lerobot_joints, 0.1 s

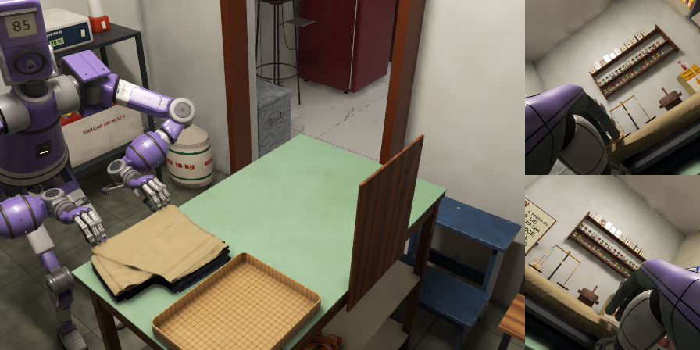R joints 66 42 -82 127 -53 -83 90, 500 -83 856, 82 -1 -57, 57 0 82, 32, tips 15 21 125, 21 68 125, 4 68 125, -13 68 122. L joints 99 45 -119 129 -44 -98 111, 502 120 857, 83 0 -56, -56 0 -83, 34, tips 14 -19 126, 21 -68 125, 4 -68 125, -13 -69 122. Torso joints 348. Base. Camera 1601 -548 1766, -59 60 -54, 72 69 -2
{"right_j1.pos": 66.2, "right_j2.pos": 41.9, "right_j3.pos": -82.4, "right_j4.pos": 127.2, "right_j5.pos": -53.3, "right_j6.pos": -82.8, "right_j7.pos": 90.5, "right_grip.pos": 33, "right_thumb_x.pos": 14.8, "right_thumb_y.pos": 21.3, "right_thumb_z.pos": 125.2, "right_index_x.pos": 20.5, "right_index_y.pos": 67.8, "right_index_z.pos": 125.3, "right_middle_x.pos": 4.1, "right_middle_y.pos": 68.0, "right_middle_z.pos": 125.2, "right_ring_x.pos": -13.0, "right_ring_y.pos": 68.5, "right_ring_z.pos": 122.0, "left_j1.pos": 98.7, "left_j2.pos": 45.2, "left_j3.pos": -119.1, "left_j4.pos": 129.0, "left_j5.pos": -44.3, "left_j6.pos": -97.6, "left_j7.pos": 110.9, "left_grip.pos": 36, "left_thumb_x.pos": 14.2, "left_thumb_y.pos": -18.8, "left_thumb_z.pos": 125.9, "left_index_x.pos": 21.3, "left_index_y.pos": -68.0, "left_index_z.pos": 125.3, "left_middle_x.pos": 4.1, "left_middle_y.pos": -68.1, "left_middle_z.pos": 125.3, "left_ring_x.pos": -12.7, "left_ring_y.pos": -68.5, "left_ring_z.pos": 121.6, "t1.pos": 348.2, "forward.pos": 0.0, "left.pos": 0.0, "turn_left.pos": 0.0}

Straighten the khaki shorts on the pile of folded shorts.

{"right_j1.pos": 65.1, "right_j2.pos": 42.2, "right_j3.pos": -82.8, "right_j4.pos": 128.6, "right_j5.pos": -54.2, "right_j6.pos": -83.8, "right_j7.pos": 89.9, "right_grip.pos": 29, "right_thumb_x.pos": 14.8, "right_thumb_y.pos": 24.5, "right_thumb_z.pos": 124.1, "right_index_x.pos": 20.6, "right_index_y.pos": 67.6, "right_index_z.pos": 125.2, "right_middle_x.pos": 3.8, "right_middle_y.pos": 68.6, "right_middle_z.pos": 125.5, "right_ring_x.pos": -13.0, "right_ring_y.pos": 68.5, "right_ring_z.pos": 122.0, "left_j1.pos": 96.6, "left_j2.pos": 46.0, "left_j3.pos": -118.1, "left_j4.pos": 130.5, "left_j5.pos": -45.7, "left_j6.pos": -98.1, "left_j7.pos": 109.7, "left_grip.pos": 30, "left_thumb_x.pos": 14.9, "left_thumb_y.pos": -24.3, "left_thumb_z.pos": 124.9, "left_index_x.pos": 20.7, "left_index_y.pos": -68.4, "left_index_z.pos": 124.9, "left_middle_x.pos": 3.7, "left_middle_y.pos": -68.3, "left_middle_z.pos": 125.5, "left_ring_x.pos": -12.8, "left_ring_y.pos": -68.7, "left_ring_z.pos": 121.7, "t1.pos": 349.9, "forward.pos": 0.0, "left.pos": 0.2, "turn_left.pos": 0.0}
